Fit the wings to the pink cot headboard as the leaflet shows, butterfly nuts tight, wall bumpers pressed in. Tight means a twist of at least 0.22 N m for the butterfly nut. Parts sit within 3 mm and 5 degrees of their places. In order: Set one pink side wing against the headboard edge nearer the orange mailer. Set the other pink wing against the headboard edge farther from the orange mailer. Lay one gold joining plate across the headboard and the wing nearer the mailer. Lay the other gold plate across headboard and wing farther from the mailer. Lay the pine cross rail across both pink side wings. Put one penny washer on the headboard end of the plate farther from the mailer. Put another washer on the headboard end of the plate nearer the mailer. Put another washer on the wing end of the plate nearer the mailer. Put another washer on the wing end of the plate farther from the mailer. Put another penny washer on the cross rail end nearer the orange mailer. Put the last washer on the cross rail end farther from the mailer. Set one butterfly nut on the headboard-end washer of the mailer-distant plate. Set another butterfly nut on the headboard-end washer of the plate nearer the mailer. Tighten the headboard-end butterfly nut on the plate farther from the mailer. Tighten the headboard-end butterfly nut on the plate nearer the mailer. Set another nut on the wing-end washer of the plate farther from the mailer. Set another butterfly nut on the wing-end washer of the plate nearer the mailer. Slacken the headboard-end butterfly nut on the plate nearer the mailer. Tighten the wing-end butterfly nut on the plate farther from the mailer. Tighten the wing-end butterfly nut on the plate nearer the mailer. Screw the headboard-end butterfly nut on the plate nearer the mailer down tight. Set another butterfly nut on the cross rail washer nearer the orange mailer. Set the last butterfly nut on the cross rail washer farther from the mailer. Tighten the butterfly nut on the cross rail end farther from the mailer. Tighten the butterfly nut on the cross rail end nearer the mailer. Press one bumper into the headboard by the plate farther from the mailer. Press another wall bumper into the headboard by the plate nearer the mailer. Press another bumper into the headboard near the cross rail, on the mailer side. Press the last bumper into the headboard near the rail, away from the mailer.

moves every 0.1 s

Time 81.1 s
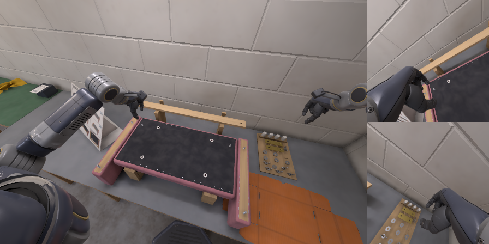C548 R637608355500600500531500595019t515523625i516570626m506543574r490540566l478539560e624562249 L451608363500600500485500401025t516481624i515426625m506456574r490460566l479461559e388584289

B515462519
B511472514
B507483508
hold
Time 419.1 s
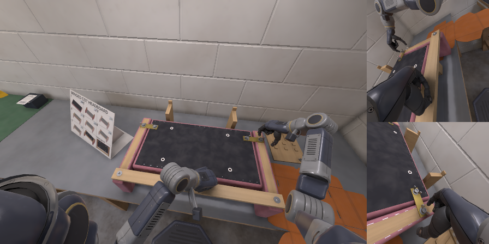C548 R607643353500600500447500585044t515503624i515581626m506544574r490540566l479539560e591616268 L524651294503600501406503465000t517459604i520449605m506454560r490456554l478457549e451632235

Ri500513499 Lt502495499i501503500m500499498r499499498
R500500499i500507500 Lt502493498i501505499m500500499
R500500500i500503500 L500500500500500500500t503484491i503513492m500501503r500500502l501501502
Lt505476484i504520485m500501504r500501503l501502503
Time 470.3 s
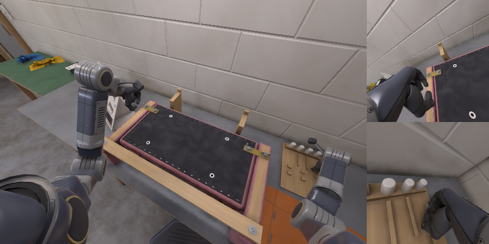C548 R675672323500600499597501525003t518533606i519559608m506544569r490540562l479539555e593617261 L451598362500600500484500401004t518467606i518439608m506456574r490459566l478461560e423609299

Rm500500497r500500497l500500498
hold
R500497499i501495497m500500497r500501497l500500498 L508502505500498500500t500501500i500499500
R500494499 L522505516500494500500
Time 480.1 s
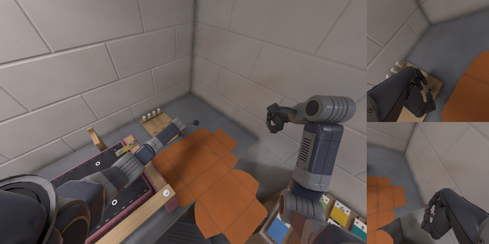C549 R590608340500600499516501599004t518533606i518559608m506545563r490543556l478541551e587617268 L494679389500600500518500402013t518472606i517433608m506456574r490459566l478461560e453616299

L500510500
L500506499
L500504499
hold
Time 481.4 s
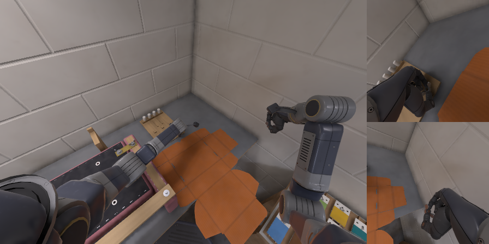C549 R590608340500600499516501599004t518533606i518559608m506545563r490543556l478541551e587617268 L494682390500600500518500402005t518468606i518440608m506456574r490459566l478461560e454615300

Lt501497498i501503498m500500497r500500497l501499497
Lm500500497
Lt500496498i501505498m500500497r500500497l501500497
Lt500496499m500500497r500500497l500500498
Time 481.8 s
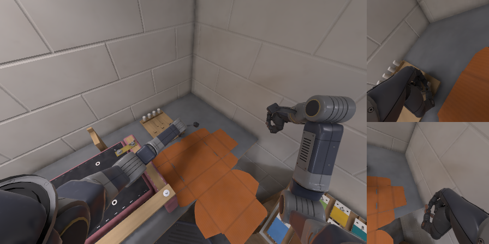C549 R590608340500600499516501599004t518533606i518559608m506545563r490543556l478541551e587617268 L494682390500600500518500402004t518467605i519441607m506456571r490459563l479460557e454615300

Lm500500497l500500498
R501499499500499500500 L499498499m500500497r500500497l500500498
R511499502500495500500 L499496499m500500497l500499498
R522499506500491500500 L499492499m500500497r499499497l500499498
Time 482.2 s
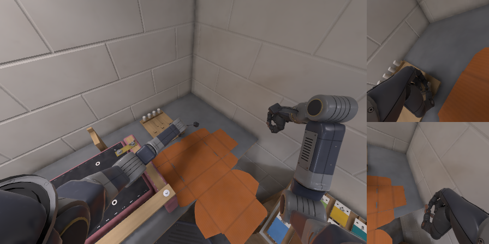C549 R592608341500600499512501599004t518533606i518559608m506545563r490543556l478541551e588616268 L494682390500600500518500402004t518467606i518441608m506456567r491460559l479460554e454616299

R527500507500489500500 L498488498
R525500506501490500500 L495484497500499500500m500500497l500499498
R515499503501494500500 L485475494500497500500r500499498e486503496
L475465490500494500500e480505492
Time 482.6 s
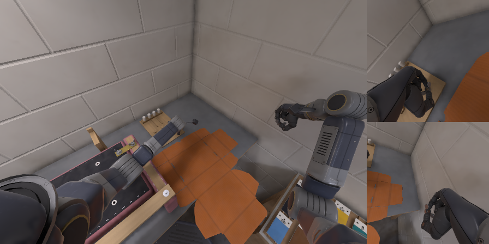C549 R602608344499600499499501600004t518533606i518559608m506545563r490543556l478541551e592613269 L491674388500600500520500402004t518467606i518441608m506456564r490459557l478459552e449617298

L469461488500493500500
L469460488500493500500
L470460488500493500500
L470460489499493501500
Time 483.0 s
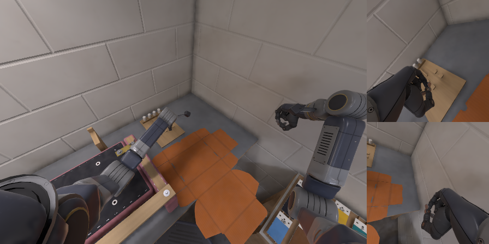C548 R602608344500600500499500600004t518533606i518559608m506545563r490543556l478541551e592613269 L478657384500600501530501405004t518467606i518441608m506456563r490458556l478458551e442620293

L470461489499493501500
L470461489500494500500
R499499499 L469460488500493500500
L469460488499493500500e489493506
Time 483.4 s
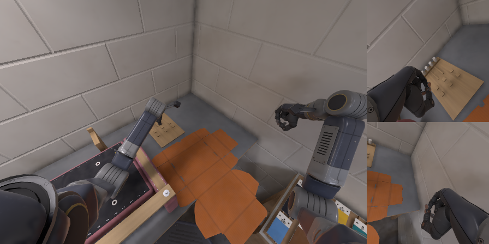C549 R602608344500600500499500600004t518533606i518559608m506545563r490543556l478541551e592613269 L465639379500600501540501408004t518467606i518441608m506456563r490458556l478458551e438620292

L470460489499493500500e488491509
L470461489500493501500e489491510
L470461489500493501500e490490510
L470460489500493500500e490487512
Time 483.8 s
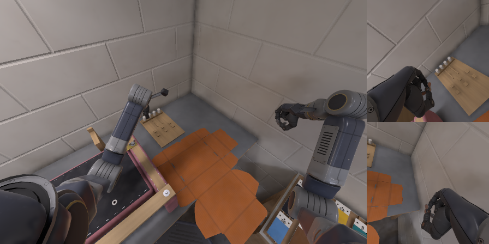C549 R602608344500600500499500600004t518533606i518559608m506545563r490543556l478541551e592613269 L453624375499600500549501413004t518467606i518441608m506456563r490458556l478458551e433616295

L471460489500493500500
L473464489499494500500
L484478493499497500500
Rt499502499i501494497 L494492497
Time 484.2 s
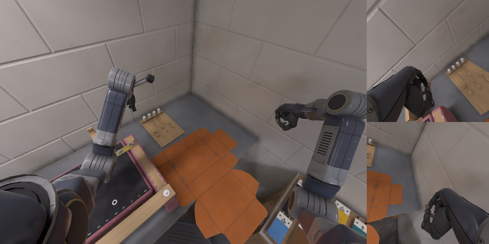C548 R602608344500600500499500600004t518533606i518559608m506545563r490543556l478541551e592613269 L441608370500600500557500418004t518467606i518441608m506456563r490458556l478458551e429611300

hold
hold
hold
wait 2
R499499499
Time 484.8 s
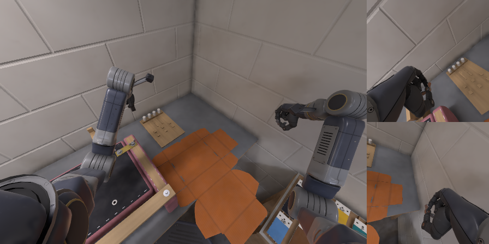C549 R602608344500600500499500600004t517533607i518559608m506545563r490543556l478541551e592613269 L441607370500600500557500418004t518467606i518441608m506456563r490458556l478458551e429611300

hold
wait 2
B498500502
B492501510
B484503521
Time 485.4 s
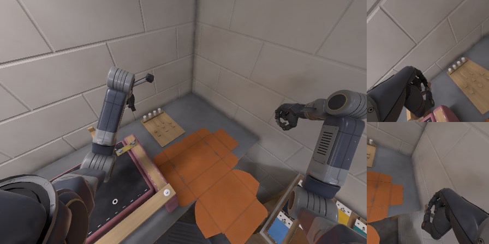C549 R602608344500600499499501600004t517533607i518559608m506545563r490543556l478541551e592613268 L441608370499600500557500418004t518467606i518441608m506456563r490458556l478458551e428611299

B475504532
B467505541
B460506550
B454506558
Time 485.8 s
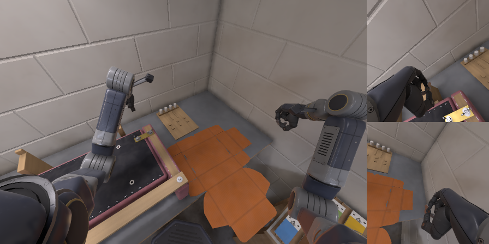C549 R602608343500600500499500600004t517533607i518559608m506545563r490543556l478541551e592613268 L441607369500600500557500418004t518467606i518441608m506456563r490458556l478458551e429611299

B448506565
B444506570
B442507574
B440507576
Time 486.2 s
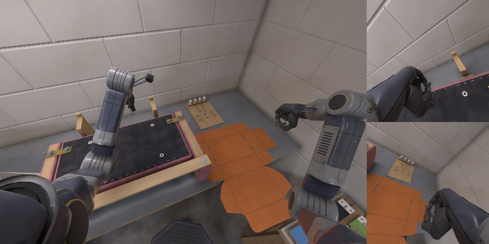C549 R602608343500600499499501600004t517533607i518559608m506545563r490543556l478541551e590613268 L441608370500600500557500418004t518467606i518441608m506456563r490458556l478458551e426611294

B439507576
B440507576
B442506574
R502500499 B445506570
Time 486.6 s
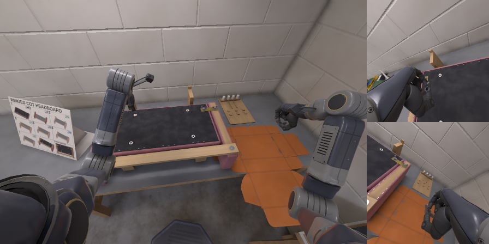C548 R602607344500600500499500600004t517533607i518559608m506545563r490543556l478541551e593613269 L441608370500600500557500418004t518467606i518441608m506456563r490458556l478458551e430611300

B449506564
B455506557
B461505549
B468505540
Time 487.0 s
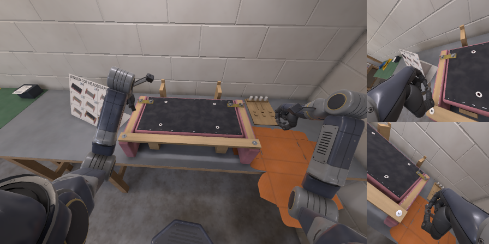C548 R602607344500600500499500600004t517533607i518559608m506545563r490543556l478541551e593613270 L441607371500600500557500418004t518467606i518441608m506456563r490458556l478458551e430611301

B476504531
B484502521
B493501510
L502500500
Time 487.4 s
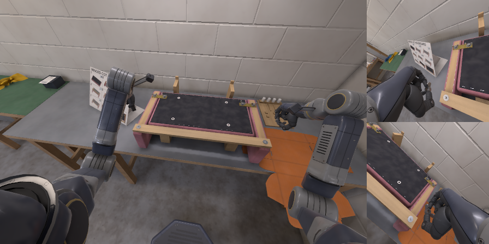C548 R602607345500600500499500600004t517533607i518559608m506545563r490543556l478541551e593613270 L441607371500600500557500418004t518467606i518441608m506456563r490458556l478458551e430611301

hold
hold
hold
hold
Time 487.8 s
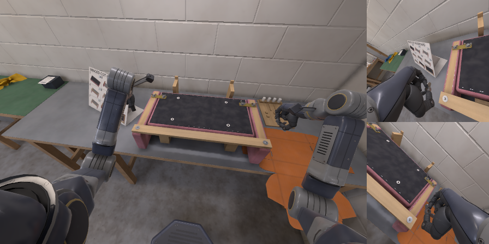C549 R602608344500600499499501600004t517533607i518559608m506545563r490543556l478541551e592613268 L441608370500600500557500418004t518467606i518441608m506456563r490458556l478458551e429611299

hold
hold
hold
hold
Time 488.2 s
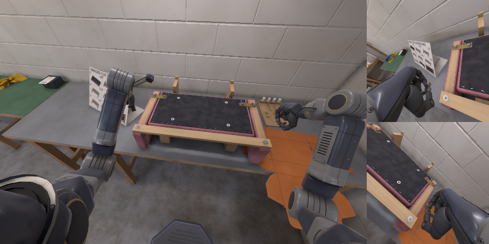C548 R602608344500600500499500600004t517533607i518559608m506545563r490543556l478541551e592613269 L441608370500600500557500418004t518467606i518441608m506456563r490458556l478458551e429611300

R500512499500503500500 L499509498500493500500
R500525498500507500500 L498519496500485500500
R500529497500508500500 L499523496500483500500
R501529498500508500500 L499523497500483500500
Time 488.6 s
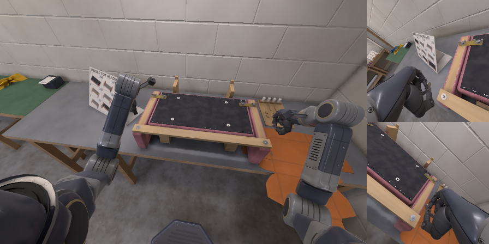C549 R602617344499600499507501600004t517533607i518559608m506545563r490543556l478541551e588618265 L441615370500600500570500429004t518467606i518441608m506456563r490458556l478458551e432614298

R501529499500508500500 L499523497500483500500
R500529499500508499500 L499523497500483500500
R500526498500507499500 L499522497500483501500
R500522498501505500500 L499522496500483501500
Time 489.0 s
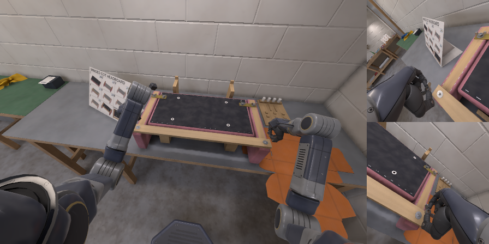C549 R603629344500600499519501598004t517533607i518559608m506545563r490543556l478541551e582624259 L440625369499600499587500450004t518467606i518441608m506456563r490458556l478458551e436617296

R500518499501504500500 L499522496501483500500
R500514499500503500500 L499522497501484500500
R500511499 L499520498500488500500
R500508499500501500500 L499516498500492500500
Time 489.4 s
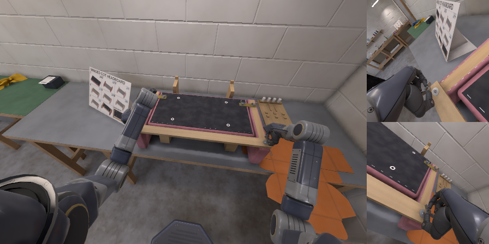C549 R603636344500600500523500597004t517533607i518559608m506545563r490543556l478541551e579626256 L440635368499600500596501471004t518467606i518441608m506456563r490458556l478458551e439618295

R500506498 L499513498
R499504498 L500509499
R500502499 L500504499
hold
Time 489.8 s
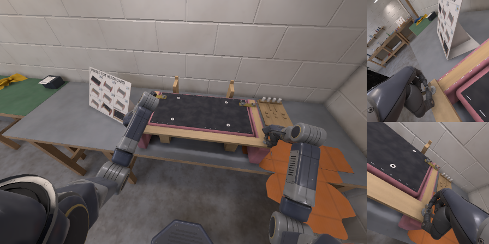C548 R603639344499600500524501597004t517533607i518559608m506545563r490543556l478541551e578627255 L440639368499600500597501474004t518467606i518441608m506456563r490458556l478458551e440619293

R500499499
hold
hold
R500500499 L500501501
R500502500 L500502503
